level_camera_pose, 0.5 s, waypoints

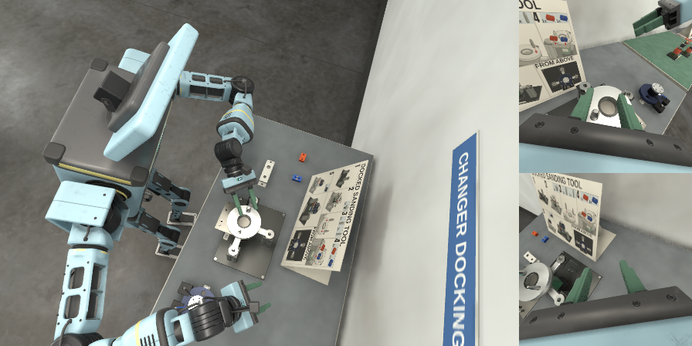R 75 893 56, 67 69 29, 40 1 -92, 50. L 32 927 328, 34 49 -80, -91 -2 -40, 43. Base. Camera 1154, 7 89 45, 100 -8 0
R519723264567569529540501408050 L508732332534549420409498460043 B500500500

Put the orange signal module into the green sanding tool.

R519723264566569529540501408050 L543735365539563433414500449060
